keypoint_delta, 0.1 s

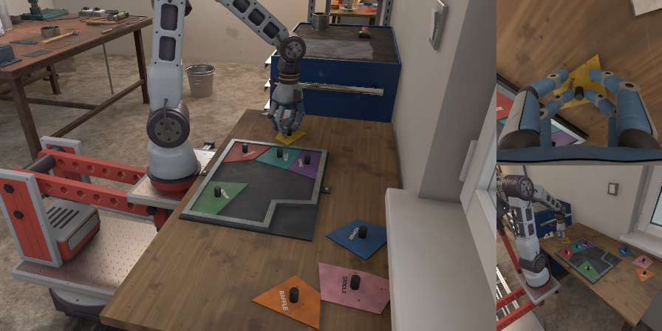R 119 526 1147, -1 100 0, 83 0 56, 29, tips 18 -23 147, 18 23 147, -18 14 145, -18 -15 145. Base. Camera 1352, 0 50 86, 100 0 0

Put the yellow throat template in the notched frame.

R500496500496501497504501502t500500500i500499500m500493497r500507498 B500500500
